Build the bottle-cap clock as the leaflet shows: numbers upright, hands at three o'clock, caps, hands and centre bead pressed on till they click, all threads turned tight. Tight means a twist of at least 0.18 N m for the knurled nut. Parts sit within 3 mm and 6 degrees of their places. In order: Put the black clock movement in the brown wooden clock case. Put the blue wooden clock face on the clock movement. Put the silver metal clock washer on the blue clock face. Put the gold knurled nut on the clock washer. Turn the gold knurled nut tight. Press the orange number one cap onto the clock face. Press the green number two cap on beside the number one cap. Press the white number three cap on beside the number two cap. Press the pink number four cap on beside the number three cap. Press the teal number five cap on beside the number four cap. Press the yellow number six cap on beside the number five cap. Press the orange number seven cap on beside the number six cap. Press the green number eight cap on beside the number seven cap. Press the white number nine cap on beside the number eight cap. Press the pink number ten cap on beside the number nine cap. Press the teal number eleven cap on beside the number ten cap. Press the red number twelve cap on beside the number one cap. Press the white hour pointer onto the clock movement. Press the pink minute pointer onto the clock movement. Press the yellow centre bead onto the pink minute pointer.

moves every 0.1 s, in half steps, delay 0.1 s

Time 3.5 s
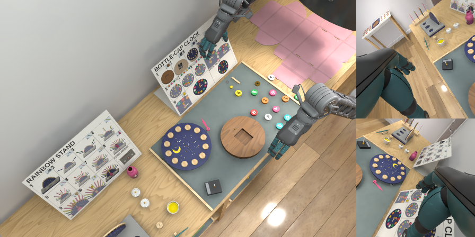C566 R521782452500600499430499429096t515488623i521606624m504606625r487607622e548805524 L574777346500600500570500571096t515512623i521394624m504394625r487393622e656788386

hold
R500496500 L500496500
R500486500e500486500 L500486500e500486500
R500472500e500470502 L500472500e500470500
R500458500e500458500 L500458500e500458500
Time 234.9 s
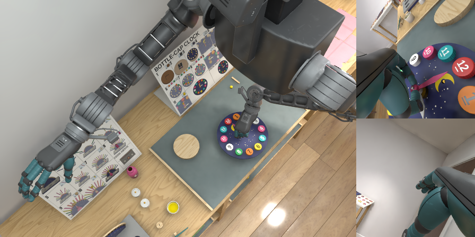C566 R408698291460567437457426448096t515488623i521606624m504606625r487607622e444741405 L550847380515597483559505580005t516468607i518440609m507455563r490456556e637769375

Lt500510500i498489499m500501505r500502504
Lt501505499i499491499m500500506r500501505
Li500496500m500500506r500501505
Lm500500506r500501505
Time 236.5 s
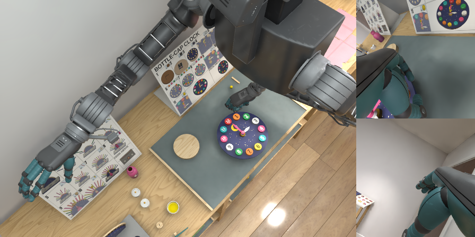C566 R408698291460567437457426448096t515488623i521606624m504606625r487607622e444741405 L544848419499599490599502512017t517476607i517430608m507457574r490460566e633772369

L482524609512568497500e442532493
L482524603512564495500
L487518581508552496500
L489512557506538498500
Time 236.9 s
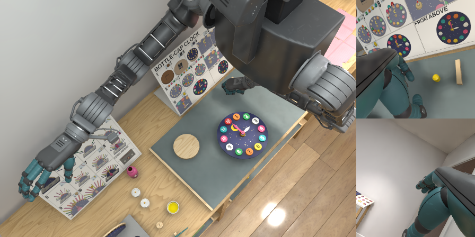C566 R408698291460567437457426448096t515488623i521606624m504606625r487607622e444741405 L542853439499600496596500471017t517476607i517430608m507457574r490460566e624777369

L494506528504520498500
L498504508
hold
hold
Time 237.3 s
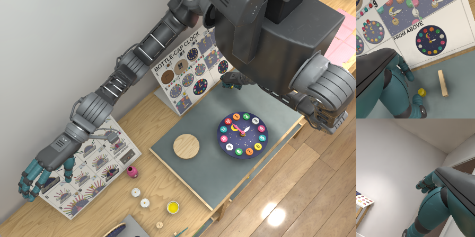C566 R408698291460567437457426448096t515488623i521606624m504606625r487607622e444741405 L540855446500600499589500455017t517476607i517430608m507457574r490460566e618779369

L500514500t501495500i501505500
L500526500502500500500
L500530500i500505500
L500524500i500505500
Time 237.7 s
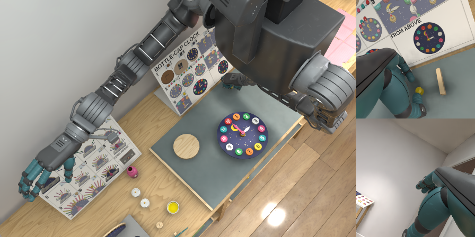C566 R408698291460567437457426448096t515488623i521606624m504606625r487607622e444741405 L540857446500600499589500455012t518472607i518434608m507457574r490460566e617779369

L500514500t500499500i501505500
Lt500498500i501505500
L500500500t500497500i501505500
Lt500496500i500505500
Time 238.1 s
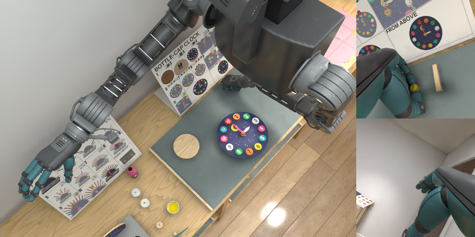C566 R408698291460567437457426448096t515488623i521606624m504606625r487607622e444741405 L541861446500600500589500455005t518469607i519441608m507457574r490460566e616780370

Li500503500
Lt500494496i501506496m500500499r500500499
Lt502486492i503513491m500500497r500500497
Lt502481488i504518487
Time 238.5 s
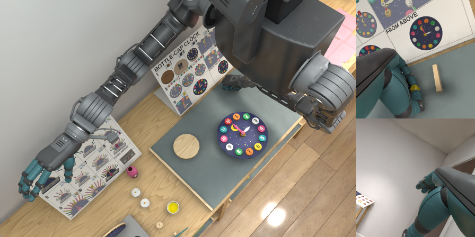C566 R408698291460567437457426448096t515488623i521606624m504606625r487607622e444741405 L541861446500600500589500455002t517467606i518443608m507457573r490460565e616780370

Lm500500497r500500497
L500498498t502480488i504520487m500500497r500500497
L501488490t502481489i504519488m500500497
L505474474t502486492i503515491m500500497r500500497
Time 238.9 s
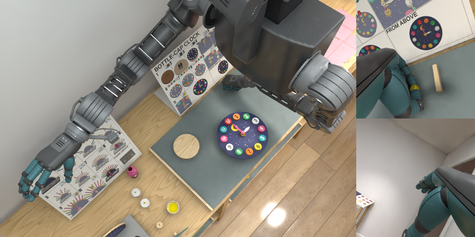C566 R408698291460567437457426448096t515488623i521606624m504606625r487607622e444741405 L541860446500600500589500455002t517466606i519443608m507457570r490460562e616780370

L509468445t502491495i502511494m500500497
L512466421i502510494m500500497r500499497
L513468407t502490494i502511493m500500497e529492416
L513470405t502487493i502513492r500499498
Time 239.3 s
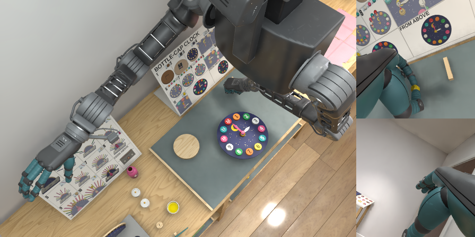C566 R408698291460567437457426448096t515488623i521606624m504606625r487607622e444741405 L542853434500600500589500455002t517467607i519443609m507457565r490459558e623778356

L513474403t502485492i502515490m500499498r500499499
L513474403t502483490i504517488
L513474403t502481489i504518487m500499499r500499499
L513472403t503481488i504519486r500499499
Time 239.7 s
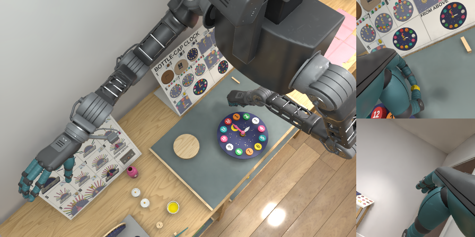C566 R408698291460567437457426448096t515488623i521606624m504606625r487607622e444741405 L545847413499600500589500455002t517467607i519443609m507456563r490458557e629773338

L512474401
L515474403t503480487i504520485
L513478405
L511484409t502481489i504518487
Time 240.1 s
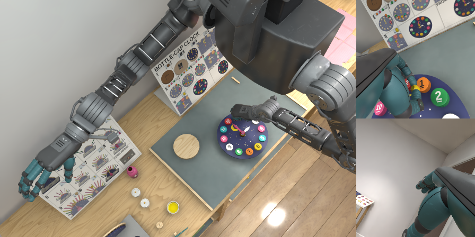C566 R408698291460567437457426448096t515488623i521606624m504606625r487607622e444741405 L547841393499600500589501455002t518467607i519443609m507455563r490457556e633764322

L508500431t502483490i503517488
L506512460
L503514486
L500506496
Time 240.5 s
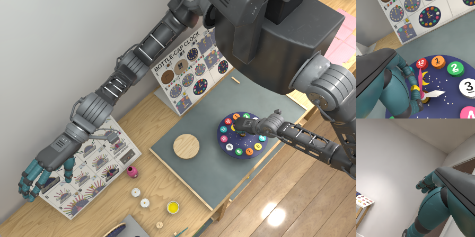C566 R408698291460567437457426448096t515488623i521606624m504606625r487607622e444741405 L548841381499600500589500455002t516466607i519443609m507455563r490457556e634759316

hold
hold
L498500500498500506500
L498502502499500518500
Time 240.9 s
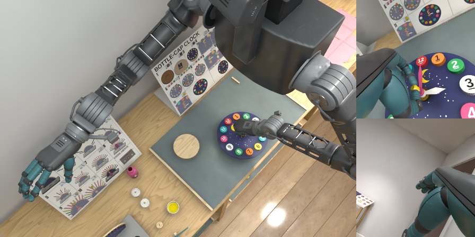C566 R408698291460567437457426448096t515488623i521606624m504606625r487607622e444741405 L548842380499600499589501455002t516466607i519443609m507455563r490457556e635758316

L500506502499500520500t505483490
L504508502499500512500t505482489i503518487
L500508500t505483490i503517488
L500508500t504488493i502513491m500499499r499499499
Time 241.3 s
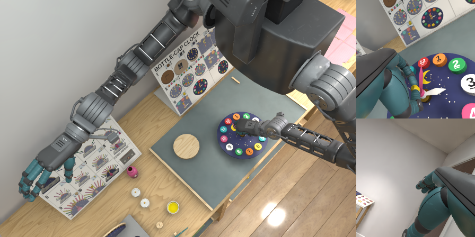C566 R408698291460567437457426448096t515488623i521606624m504606625r487607622e444741405 L548843381488599499589510455002t517466607i519443609m507455563r490457556e638758319

L500506500t503491495i502510494
L500504500
L500504502r500500501
L500500500t502489494i501512492m500500501
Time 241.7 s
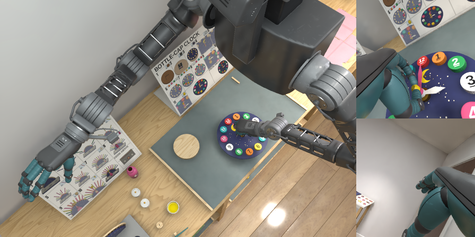C566 R408698291460567437457426448096t515488623i521606624m504606625r487607622e444741405 L548844380488599498589510455003t518467607i521443609m507454562r489456555e638758320

L500500502t502488493i500513491
hold
hold
Lt503488494
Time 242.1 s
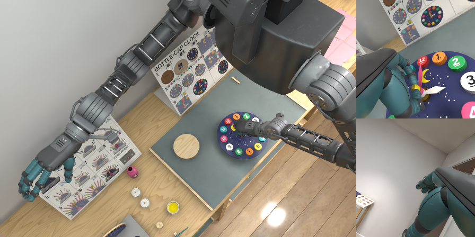C566 R408698291460567437457426448096t515488623i521606624m504606625r487607622e444741405 L548844380488599498589510455002t517466606i522444608m507454563r489456556e638758319

hold
Lt504487493i499514490
L502504504t504484491i499516488
L502508502t505483490i501518487
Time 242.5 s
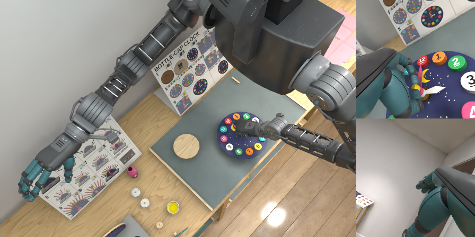C566 R408698291460567437457426448096t515488623i521606624m504606625r487607622e444741405 L548844380488599499589510455002t517466606i520443608m507454563r489456556e638758320

L500512500t505482489
L500514500500500500500t505480488i504520486
L502516500
hold
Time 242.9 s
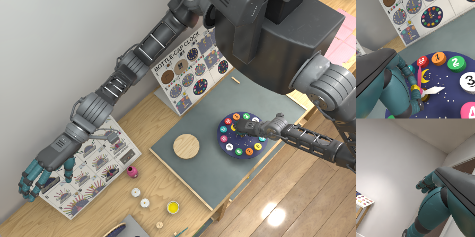C566 R408698290460567437457426448096t515488623i521606624m504606625r487607622e444741405 L548844380488599499589511455003t517466606i519443608m507454563r489456556e638758320

L502512502
L502506502
L502504502
L502500502
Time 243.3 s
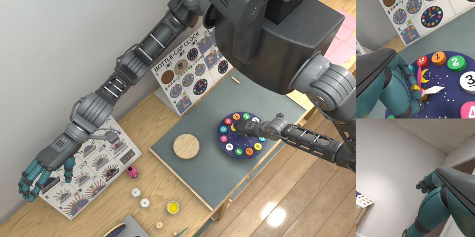C566 R408698291460567437457426448096t515488623i521606624m504606625r487607622e444742405 L548844380488599499589510455003t517466607i519443608m507454563r489456556e638758320

L502498502
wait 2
Lt503485492i503514490
Lt501495498i501505498
Lt500501500i500499500
Lt500504500i500497500
Lt500506500i499493499
Lt499516500i498480498m500501505r500502504
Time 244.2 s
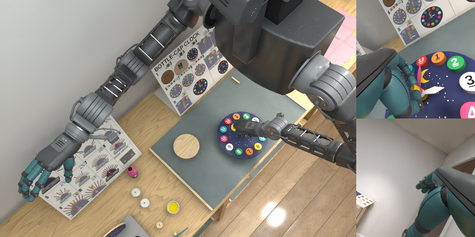C566 R408698291460567437457426448096t515488623i521606624m504606625r487607622e444741405 L548844381488599499589510455006t517469607i518441609m507454563r489456556e638758320

L498500498t497514500m500501506r500501505
Lt499509500m500500506r500501505
Li499497500m500500506r500501505
Lm500501505r501501504
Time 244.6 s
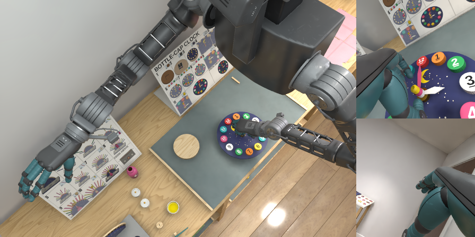C566 R408698291460567437457426448096t515488623i521606624m504606625r487607622e444741405 L548844381488599499589510455030t515484607i516422607m507455569r489458561e638758320

Lr501501504
L500498500
L500494500m500500501
L500478500
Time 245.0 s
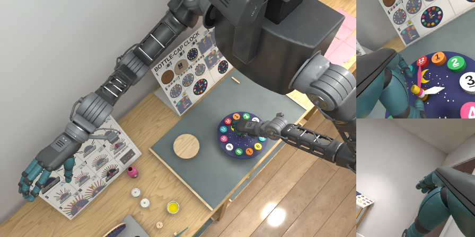C566 R408698291460567437457426448096t515488623i521606624m504606625r487607622e444741405 L548844381488599499589510455029t516484607i516422607m507456573r490459566e638758320

L500458500
L502432504
L503414512500500498500
L506412532500500496500
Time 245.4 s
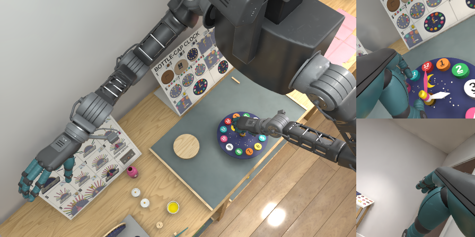C566 R408698291460567437457426448096t515488623i521606624m504606625r487607622e444741405 L548833381488599499589510455029t516484607i516422607m507456574r490459566e640754317

L509420552500500494500
L514434573502500492500
L517446583501500490500e497536550
L517456587499500490500e495540560
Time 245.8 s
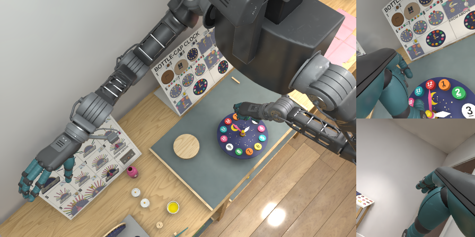C566 R408698291460567437457426448096t515488623i521606624m504606625r487607622e444742405 L551818393493600499589506455029t516484607i516422607m507456574r490459566e642758324

L515460581500500492500
L512468565500500492500
L508480544
L503492520
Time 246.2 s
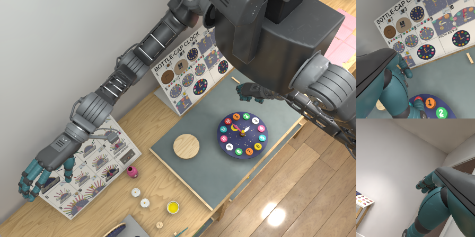C566 R408698291460567437457426448096t515488623i521606624m504606625r487607622e444741405 L554810409499600499589500455029t516484607i516422607m507456574r490459566e641764335

L502498506
L500500500502500500500
hold
hold
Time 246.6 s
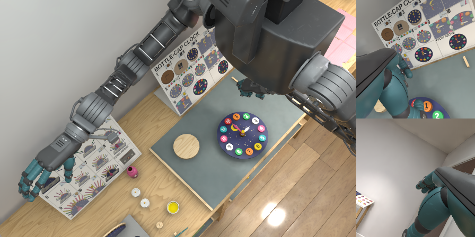C566 R408698291460567437457426448096t515488623i521606624m504606625r487607622e444741405 L554810410499600499589500455029t516484607i516422607m507456574r490459566e641764336

hold
hold
hold
hold
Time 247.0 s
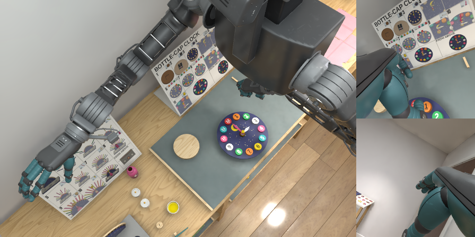C566 R408698291460567437457426448096t515488623i521606624m504606625r487607622e444741405 L554810410499600499589500455029t516484607i516422607m507456574r490459566e641764336

hold
hold
hold
hold
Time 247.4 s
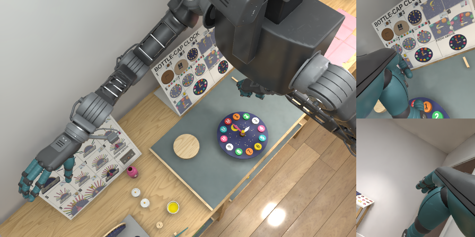C566 R408698291460567437457426448096t515488623i521606624m504606625r487607622e444741405 L554810410499600499589500455029t516484607i516422607m507456574r490459566e641764336

done
